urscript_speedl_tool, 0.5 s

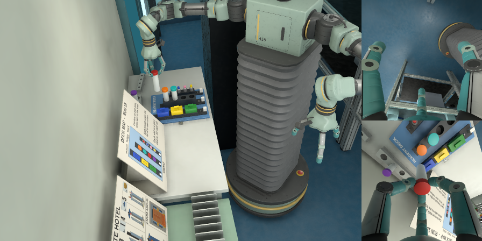R -224 868 1314, -1 100 -6, 41 -5 -91, 29, tips 0 -22 146, 20 11 146, -19 11 146. L 390 864 776, 0 100 0, -76 0 65, 142, tips 0 82 147, 71 -41 147, -71 -41 147. Base. Camera 1136, -7 67 74, 99 11 0

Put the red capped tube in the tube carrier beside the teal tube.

speedl(in_tool([0.205, 0.015, -0.003, 0.00, 0.00, 0.00]), a=5) # right
rq_move(230) # right
set_thumb([0.000, 0.000, 0.000]) # right
set_index([0.000, 0.000, 0.000]) # right
set_middle([0.000, 0.000, 0.000]) # right
speedl(in_tool([0.000, 0.000, 0.000, 0.00, 0.00, 0.00]), a=5) # left
rq_move(0) # left
set_thumb([0.000, 0.000, 0.000]) # left
set_index([0.000, 0.000, 0.000]) # left
set_middle([0.000, 0.000, 0.000]) # left
set_base([0.000, 0.000, 0.000])
